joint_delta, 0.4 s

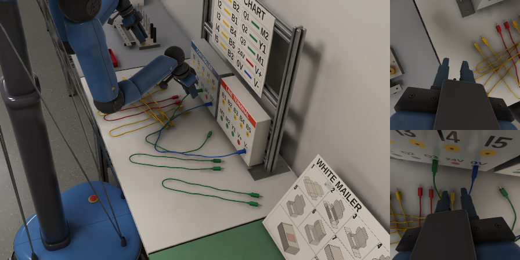R joints -28 4 96 -4 -76 9, 508 -7 114, 40 13 -91, 32 -95 0, 26. L joints 40 -3 114 29 -100 -64, 424 368 176, 43 -26 -87, -52 -85 0, 26. Torso joints 789. Base. Camera -97 -1372 1182, 32 69 -65, 92 -38 5

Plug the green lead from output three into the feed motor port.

R717472502683484052500 L500499501499500500500 B500500500
